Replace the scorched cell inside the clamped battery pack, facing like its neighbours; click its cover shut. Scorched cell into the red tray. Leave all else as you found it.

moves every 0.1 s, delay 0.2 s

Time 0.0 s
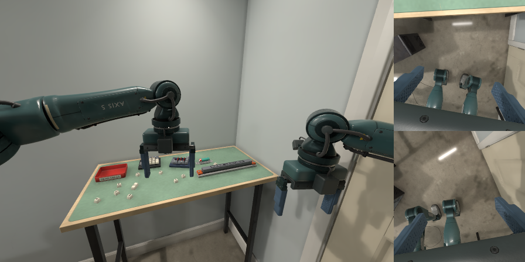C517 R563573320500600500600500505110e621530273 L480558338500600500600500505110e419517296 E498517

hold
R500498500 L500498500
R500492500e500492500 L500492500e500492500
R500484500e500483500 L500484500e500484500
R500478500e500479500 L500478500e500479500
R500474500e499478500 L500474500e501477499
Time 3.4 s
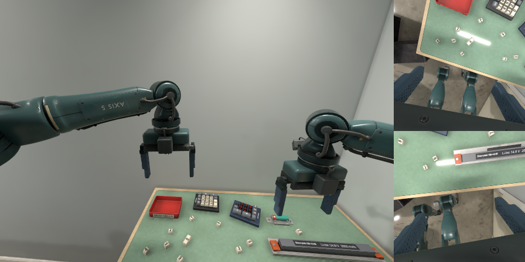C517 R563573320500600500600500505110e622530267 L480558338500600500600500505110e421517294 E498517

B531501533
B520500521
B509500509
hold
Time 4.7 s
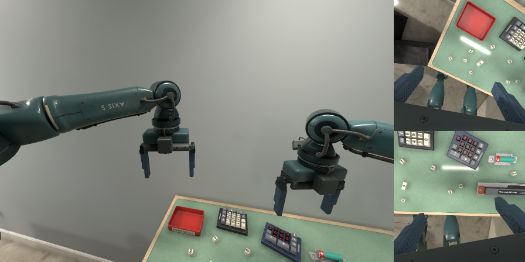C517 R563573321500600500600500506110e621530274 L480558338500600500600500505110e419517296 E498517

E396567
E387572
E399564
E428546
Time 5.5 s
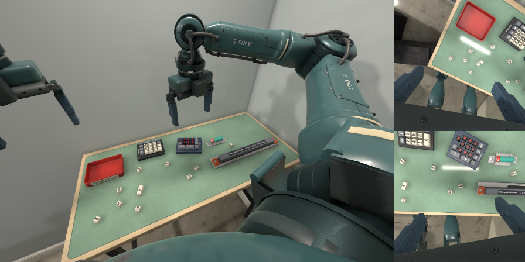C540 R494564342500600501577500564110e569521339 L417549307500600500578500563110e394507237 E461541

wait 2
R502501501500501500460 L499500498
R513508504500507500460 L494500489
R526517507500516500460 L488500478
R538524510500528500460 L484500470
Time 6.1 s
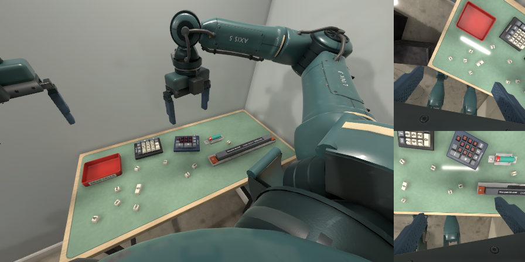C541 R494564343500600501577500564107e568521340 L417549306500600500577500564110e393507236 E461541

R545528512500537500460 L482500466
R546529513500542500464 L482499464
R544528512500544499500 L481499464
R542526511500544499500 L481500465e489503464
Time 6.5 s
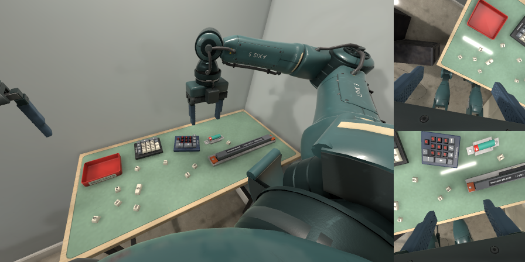C541 R508573347500600500595500530071e582529334 L410549294500600501577499564110e386509224 E461541

R541525511500544500500 L482500467
R542526512500544500500 L485499471
R544527512500544499500 L488500477
R545528512500542499500 L493500488
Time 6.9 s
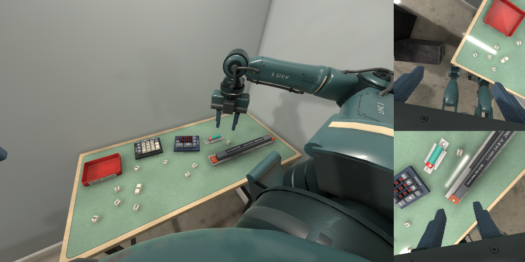C541 R527585352500600500594500465044e596538323 L402548279500600501577499564110e381510208 E461541

R545529513500538500500e518515472
R538524511500528500500
R528518508500518500500
R515509503500508499500
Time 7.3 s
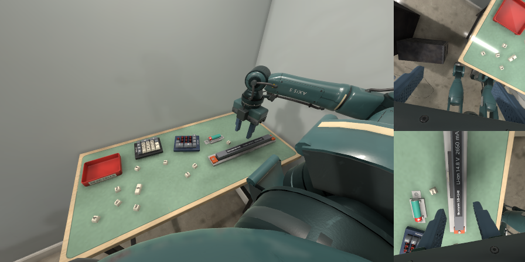C541 R546597358500600500555500417044e606544311 L399548272500600501577499564110e380512202 E461541

R504503501501502499500
R500500500
hold
hold
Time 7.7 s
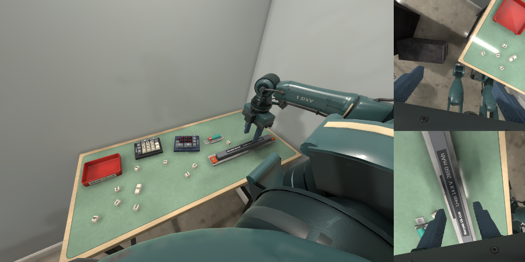C541 R554602360500600500541500409044e608546307 L399548272500600500577500564110e380512202 E461541

hold
R498510502
R496521504500499500500
R496529504500498500500
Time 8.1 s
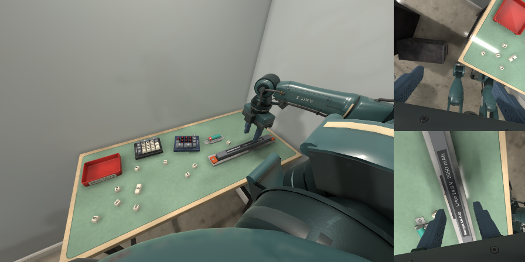C541 R554602360500600500541500409044e608546307 L399548272500600500577500564110e380512202 E461541

R497530502
R498525501500499500500
R500519501
R500510500
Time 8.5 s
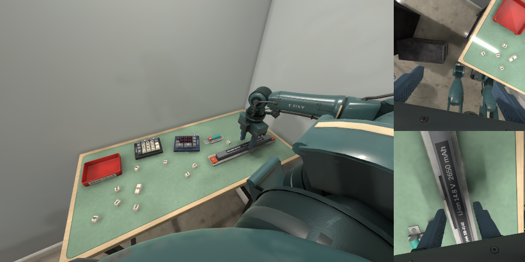C541 R552615361500600500543500410044e606544310 L399548272500600500577500564110e380512202 E461541

hold
hold
R500500500500500500460
R500500500500500500460
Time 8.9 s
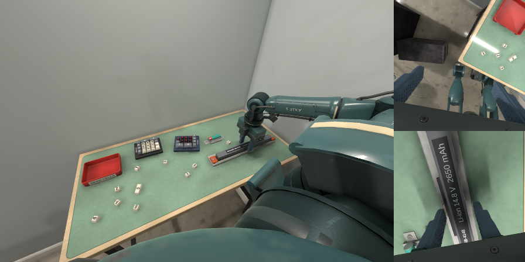C541 R552618361500600500543500410044e605543312 L399548272500600500577500564110e380512202 E461541

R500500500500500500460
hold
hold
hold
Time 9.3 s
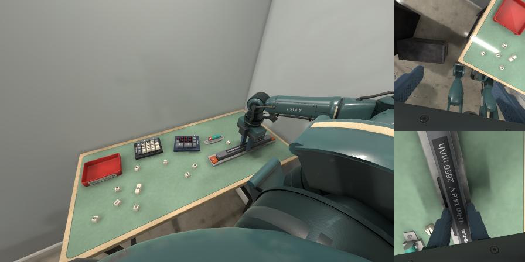C541 R552618361500600500543500410025e605544312 L399548272500600500577500564110e380512202 E461541

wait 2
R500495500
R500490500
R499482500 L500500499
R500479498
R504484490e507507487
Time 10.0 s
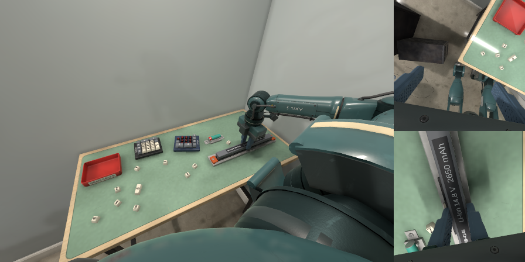C541 R552616361500600500543500410024e606544311 L399548272500600500577500564110e380512202 E461541

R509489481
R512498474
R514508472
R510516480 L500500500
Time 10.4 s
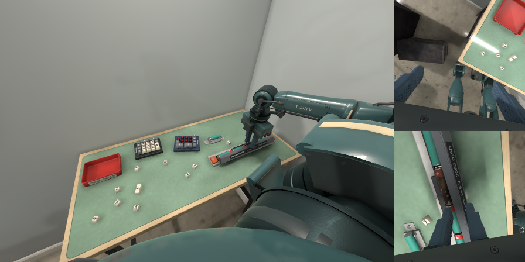C541 R554610355500600500543500410018e609546306 L399549272500600500577500564110e380512202 E461541

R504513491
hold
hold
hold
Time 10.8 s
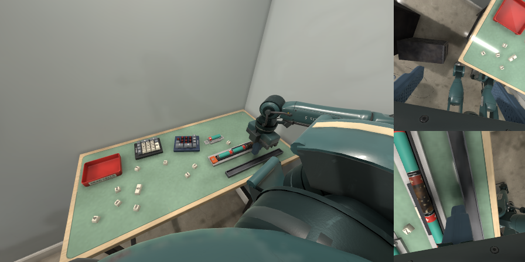C541 R558615348500600500543500410000e612547298 L399549272500600500577500564110e380512202 E461541

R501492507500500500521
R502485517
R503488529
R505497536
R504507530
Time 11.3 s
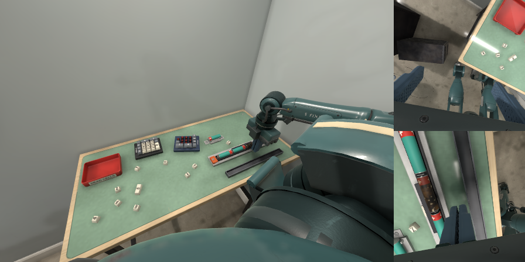C541 R558611352500600500543500410007e612547300 L399549272500600500577500564110e380512202 E461541

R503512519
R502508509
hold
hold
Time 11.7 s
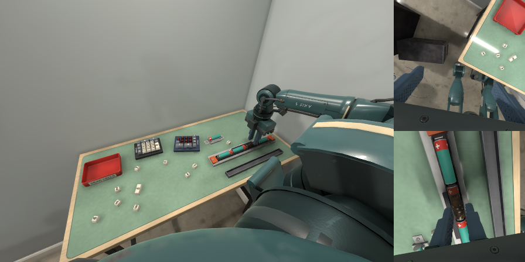C541 R560613364500600500543500410021e608544308 L399549272500600500577500564110e380512202 E461541

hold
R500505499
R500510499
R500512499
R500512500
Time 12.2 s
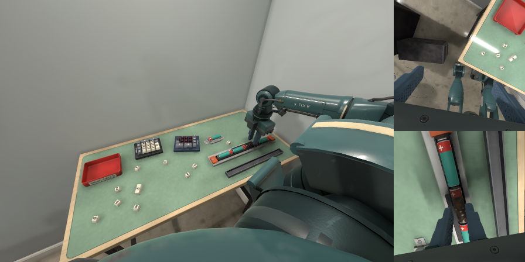C541 R560614365500600500543500410021e608544308 L399549272500600500577500564110e380512202 E461541

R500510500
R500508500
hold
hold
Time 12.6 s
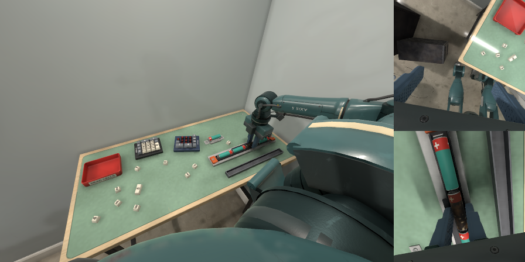C541 R560619365500600500543500410021e607544309 L399549272500600500577500564110e380512202 E461541

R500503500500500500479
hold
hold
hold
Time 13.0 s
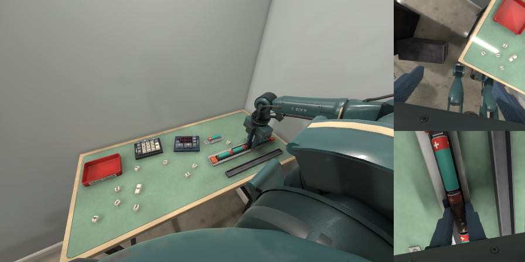C541 R560620365500600501543501410018e607544310 L399549272500600501577500564110e380512202 E461541

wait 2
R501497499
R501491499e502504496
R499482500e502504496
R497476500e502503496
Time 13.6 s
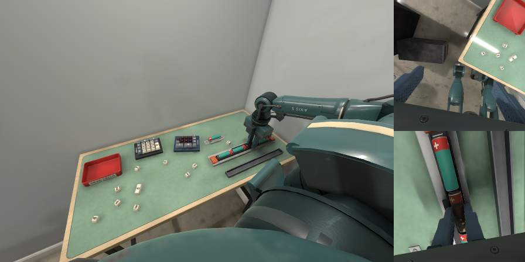C541 R560619365500600500543500410017e607544309 L399549272500600500577500564110e380512202 E461541

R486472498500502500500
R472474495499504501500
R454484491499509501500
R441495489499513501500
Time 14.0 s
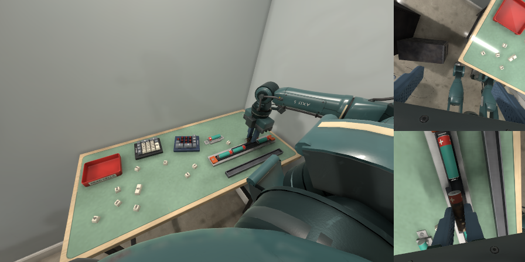C541 R556609364500600500541501409017e607545308 L399549272500600500577500564110e380512202 E461541

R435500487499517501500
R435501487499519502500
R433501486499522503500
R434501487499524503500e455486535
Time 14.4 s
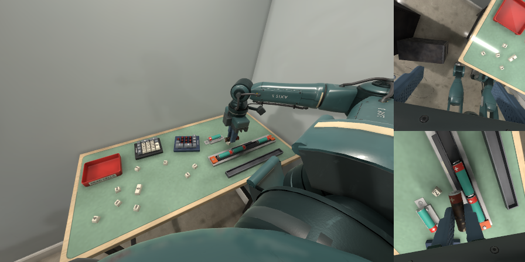C541 R531606359498600499521499402017e599540321 L399549272500600500577500564110e380512202 E461541

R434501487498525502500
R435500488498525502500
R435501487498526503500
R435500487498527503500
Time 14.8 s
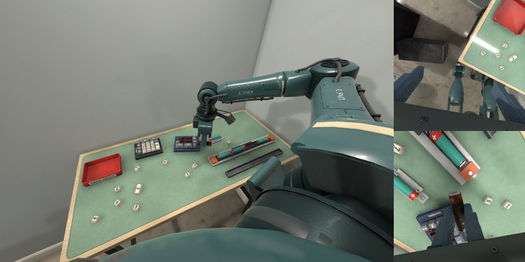C541 R502607352495600497486497401017e579534337 L399549272500600500577500564110e380512202 E461541

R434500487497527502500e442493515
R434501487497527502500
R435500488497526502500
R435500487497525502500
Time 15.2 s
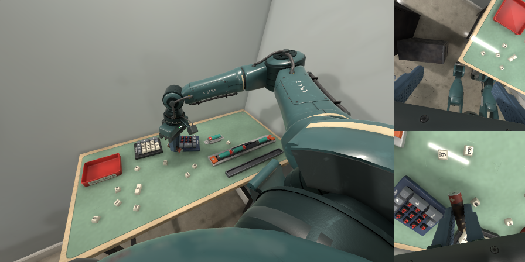C541 R474607346491600496449492414017e554532346 L399548272500600500577500564110e380512202 E461541

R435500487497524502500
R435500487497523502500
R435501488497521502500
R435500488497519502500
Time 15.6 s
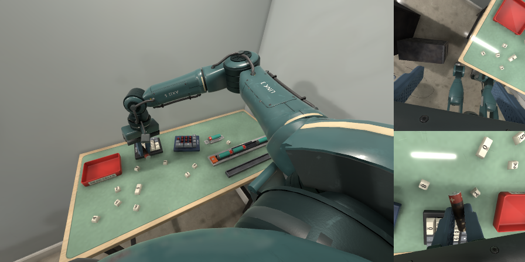C541 R445607340488599495422487439017e528532346 L399548272500600500577500564110e380512202 E461541

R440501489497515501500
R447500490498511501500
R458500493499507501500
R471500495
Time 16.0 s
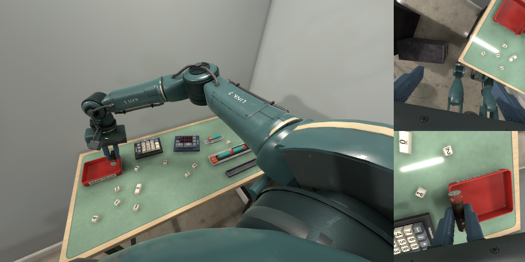C541 R418607334485599493409484461017e503537337 L399548272500600500577500564110e380512202 E461541

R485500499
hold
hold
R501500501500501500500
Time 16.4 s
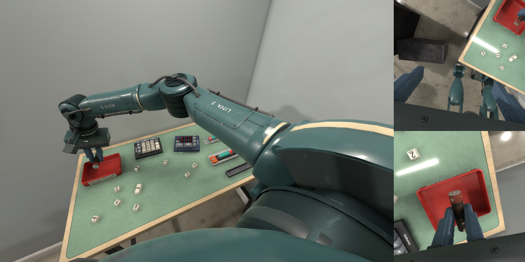C541 R407607332484598494408483465017e490540329 L399548272500600500577500564110e380512202 E461541

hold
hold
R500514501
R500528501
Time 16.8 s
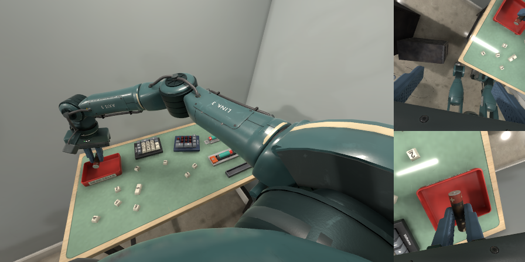C541 R408607332484598494408483466017e490540329 L399548272500600500577500564110e380512202 E461541

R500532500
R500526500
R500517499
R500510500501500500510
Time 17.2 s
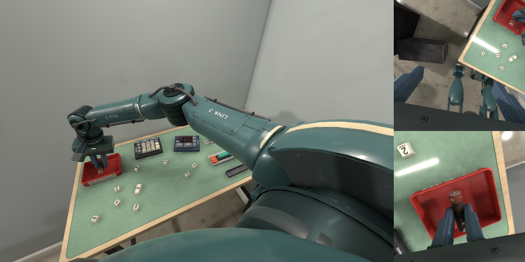C541 R408618332484598494408483466017e489545327 L399548272500600500577500564110e380512202 E461541

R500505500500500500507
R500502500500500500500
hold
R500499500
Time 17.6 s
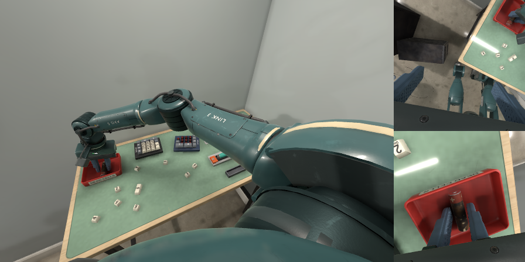C541 R407622332484598494408483466024e488548326 L399548272500600500577500564110e380512202 E461541

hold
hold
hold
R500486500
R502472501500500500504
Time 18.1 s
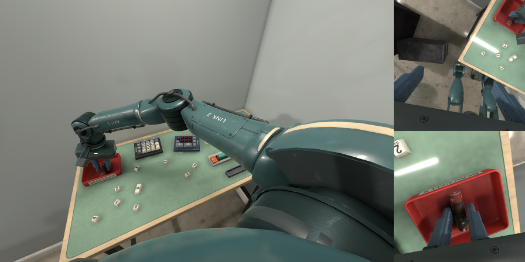C541 R407622332484598494408483466024e489548326 L399548272500600500577500564110e380512202 E461541

R513464506500504500500e517473516
R527465511499508499500e528470523 Le500499501
R542478517498513499500
R552494521498517499500
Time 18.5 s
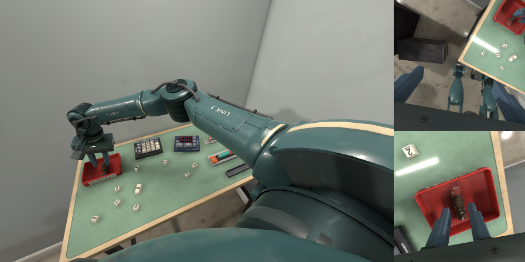C541 R410612333484599495407483468028e492541330 L399548272500600500577500564110e380512202 E461541

R557501523498520498500
R557502523497522497500
R558501524497524497500
R558502524498525497500
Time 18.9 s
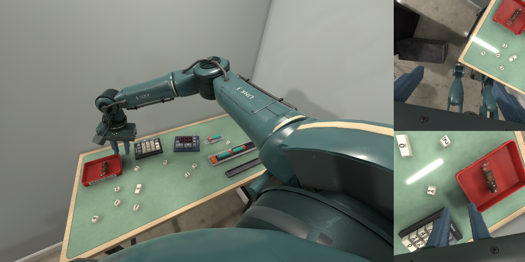C541 R431607342484599496402484491028e512534342 L399549272500600500577500564110e380512202 E461541

R558501524498526497500
R559502523498526496500e548492502
R558501523498526495500
R558501523498526495500
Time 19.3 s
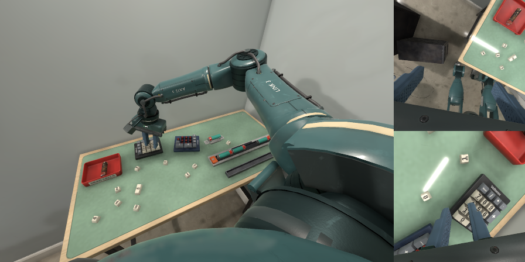C541 R456608353486599498405488529028e535531347 L399549272500600500577500564110e380512202 E461541

R558502523499525495500
R559502523499524495500
R558501523499522496500
R558501523499520496500
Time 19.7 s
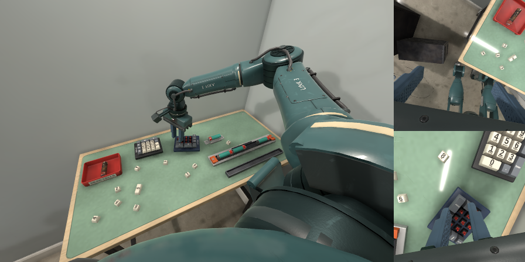C541 R481608363492600500423494563028e555530345 L399548272500600500577500564110e380512202 E461541

R555501522499517496500e532502488
R551501520500514496500e528503488
R541501516500508498500e521502490
R530501512500504499500e516504492
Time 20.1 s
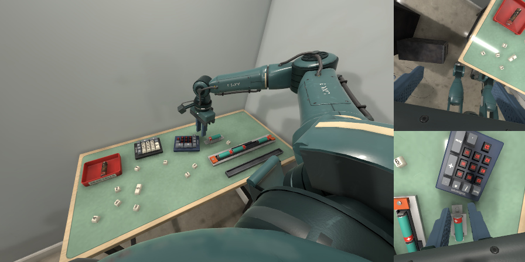C541 R506609373498600500445499584028e571532340 L399549272500600500577500564110e380512202 E461541

R515500506e508503496
R505501502
hold
hold
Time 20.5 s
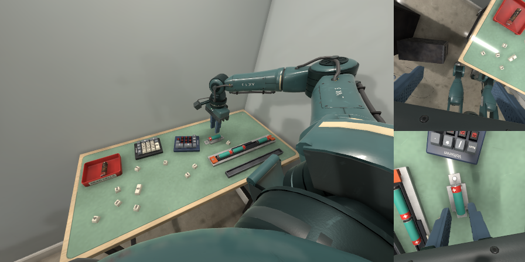C541 R519609378500600500453500588028e579533337 L399549272500600500577500564110e380512202 E461541

R500509499500502500500
R500519499500503500500
R500525499500503500500
R500524500500503500500
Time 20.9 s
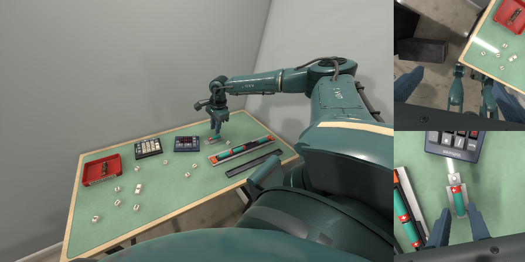C541 R519612378500600500454500589028e579534337 L399549272500600500577500564110e380512202 E461541

R501519500e496509503
R500513500
R500507500
hold
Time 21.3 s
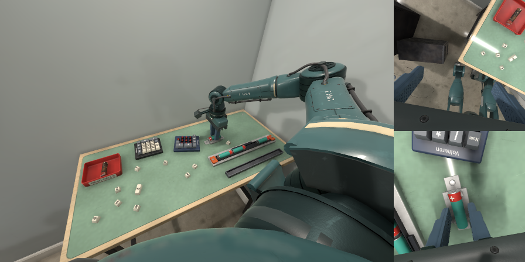C541 R520621378500600500457500590028e576536338 L399549272500600500577500564110e380512202 E461541

hold
R500500500500500500472
hold
hold
hold
